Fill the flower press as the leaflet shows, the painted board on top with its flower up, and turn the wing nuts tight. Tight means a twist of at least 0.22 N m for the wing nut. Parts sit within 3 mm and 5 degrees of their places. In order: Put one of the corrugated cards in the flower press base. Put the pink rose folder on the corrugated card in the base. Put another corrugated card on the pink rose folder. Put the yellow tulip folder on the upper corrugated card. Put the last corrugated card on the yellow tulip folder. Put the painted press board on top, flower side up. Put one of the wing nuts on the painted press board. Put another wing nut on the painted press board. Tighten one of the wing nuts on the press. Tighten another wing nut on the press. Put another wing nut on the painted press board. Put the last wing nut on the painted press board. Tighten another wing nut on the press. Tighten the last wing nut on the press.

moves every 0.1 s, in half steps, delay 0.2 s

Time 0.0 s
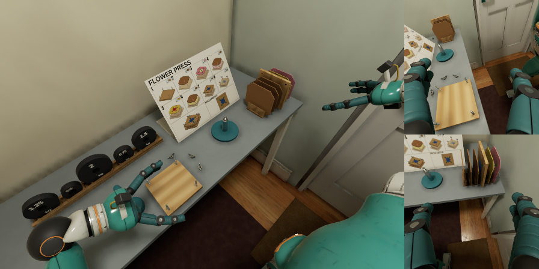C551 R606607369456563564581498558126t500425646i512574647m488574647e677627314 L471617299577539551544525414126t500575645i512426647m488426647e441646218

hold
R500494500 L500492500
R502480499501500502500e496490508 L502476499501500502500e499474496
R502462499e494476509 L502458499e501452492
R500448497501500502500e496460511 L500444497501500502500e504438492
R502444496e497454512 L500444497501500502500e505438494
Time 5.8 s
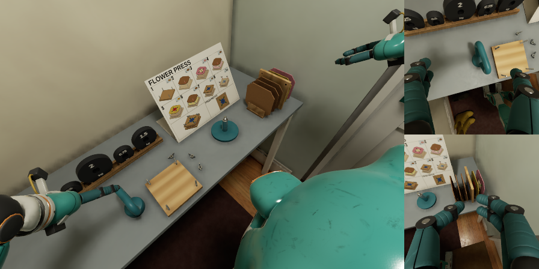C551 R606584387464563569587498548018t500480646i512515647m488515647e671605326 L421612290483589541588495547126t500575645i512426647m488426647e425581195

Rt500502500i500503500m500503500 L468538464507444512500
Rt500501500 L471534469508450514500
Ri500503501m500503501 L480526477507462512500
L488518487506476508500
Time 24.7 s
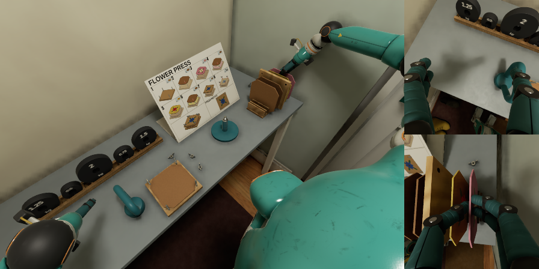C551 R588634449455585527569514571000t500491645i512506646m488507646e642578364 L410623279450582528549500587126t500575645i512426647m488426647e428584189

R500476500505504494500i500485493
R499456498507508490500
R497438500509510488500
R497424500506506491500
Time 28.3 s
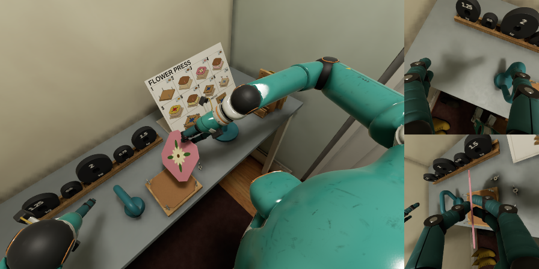C551 R478621341427568503560561552000t500492644i512507646m488507646e588589376 L410623279450582528549500587126t500575645i512426647m488426647e428585189

R467520467495498506500e472530483
R489514486497500502500
R496502495
R500500500t500517491i500484492m500485492
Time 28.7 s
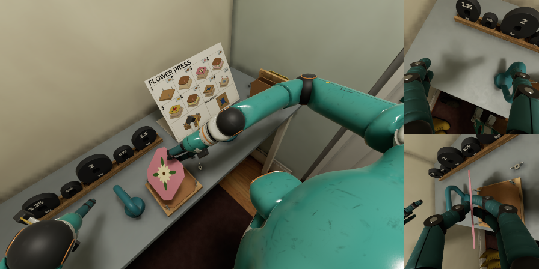C551 R468628331424565499556567549000t500492644i512507646m488507646e576600371 L409623279450582528549500587126t500575645i512426647m488426647e428585189

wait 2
R500508500
R500520500502502499500
R499534498502504496500
R499542498502504496500
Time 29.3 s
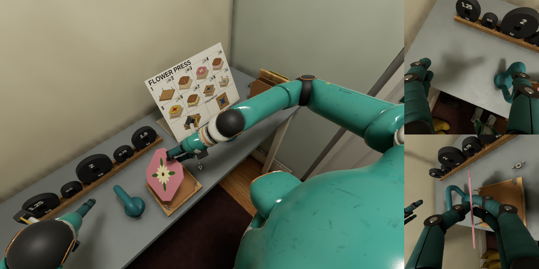C551 R468628331424564499556567549000t500492644i512506646m488507646e576601371 L410623279450582528549500587126t500575645i512426647m488426647e428585189

R498542497502504496500
R496536498t500513493i500488494m500489494
R498532501496504498500t500505498i500496498m500496498
R505536506490508497500t500499500i500501500m500501500
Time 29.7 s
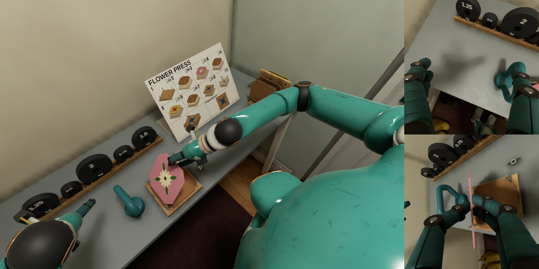C551 R468637331425567502559565549000t500492644i512506646m488507646e575605369 L410623279450582528549500587126t500575645i512426647m488426647e428585189

R510540513485512497500t500498500i500502500m500502500
R515544516481512495500t500497500i500503500m500503500
R513548518480512493500t500496500i500504500m500504500e522518499
R512548516480510493500t500494500i500505500m500505500
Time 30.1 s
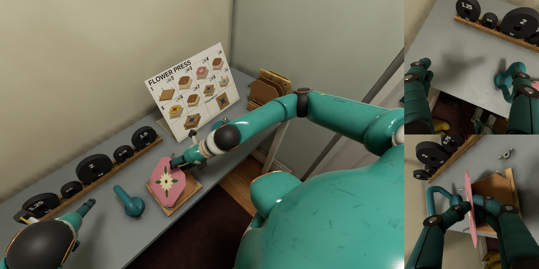C551 R468644332427568502563566541001t500491645i512508647m488509646e576610367 L410623279450582528549500587126t500575645i512426647m488426647e428585189

R510548513481508492500t500496500
R508546511482506493500t500498501
R508538511485504494500t500499501
R514528515489502496500i500501500
